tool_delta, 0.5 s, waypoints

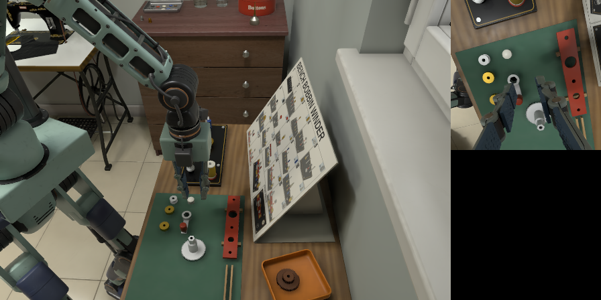R -97 604 533, 0 100 1, 100 0 -7, 32. Base. Camera 1512, -3 67 74, 100 4 0

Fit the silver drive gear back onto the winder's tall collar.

R402504516500499500500 B500500500
